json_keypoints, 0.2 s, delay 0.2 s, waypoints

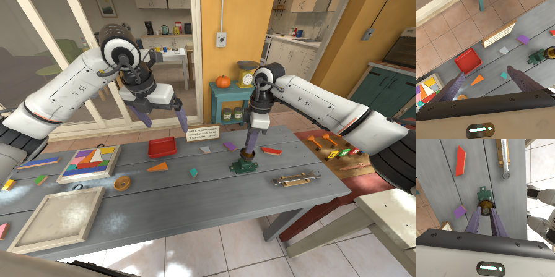R 553 -48 129, 0 0 -100, -100 -5 0, 27. L 502 249 218, 34 0 -94, 2 -100 0, 128. Base. Head 13 42. Camera 152 19 509, 73 17 -67, 23 -97 0
{"right": {"points": [553.0, -48.9, 248.6, 576.6, -47.3, 128.6, 529.5, -49.7, 128.6]}, "left": {"points": [460.6, 248.7, 330.7, 502.8, 175.2, 218.0, 500.4, 323.2, 217.8]}, "base": [0.0, 0.0, 0.000], "head": [0.227, 0.730]}

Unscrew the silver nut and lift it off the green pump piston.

{"right": {"points": [553.3, -49.3, 249.5, 569.3, -47.9, 129.5, 537.2, -49.7, 129.5]}, "left": {"points": [460.2, 249.1, 330.9, 502.9, 175.1, 218.7, 500.2, 323.1, 217.8]}, "base": [-0.6, 0.0, 0.000], "head": [0.214, 0.726]}
